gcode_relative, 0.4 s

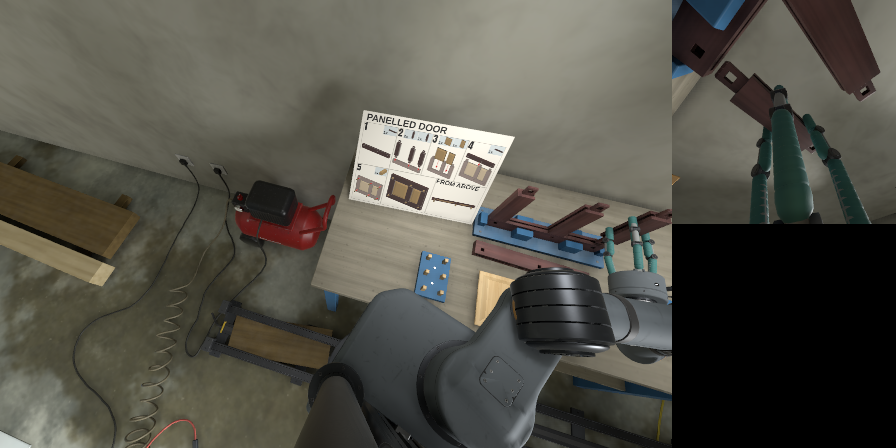R 687 -270 994, 95 31 -1, -31 95 0, 64. Base. Camera -11 202 1713, 33 23 -91, 57 -82 0

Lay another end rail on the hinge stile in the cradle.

G91 G1 X3.3 Y1.9 Z-1.3 A-0.1 B-0.6 C0.0 S50.0
